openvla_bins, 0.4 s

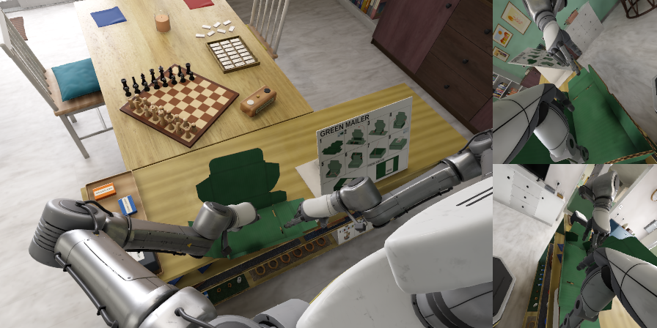R 192 202 1032, -12 57 81, -99 -7 -9, 74, tips 9 -10 133, 17 112 134, 6 47 81, -11 43 72. L -14 197 1028, -14 39 91, -88 36 -30, 50, tips 11 -5 134, 16 -97 135, 6 -47 80, -11 -43 71. Base. Camera 1779, 6 -57 -82

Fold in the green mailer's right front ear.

164 145 119 128 137 143 180 128 128 128 128 128 128 128 128 128 128 128 128 129 145 161 134 126 130 124 128 128 128 128 128 128 128 128 128 128 128 128 128 128 128
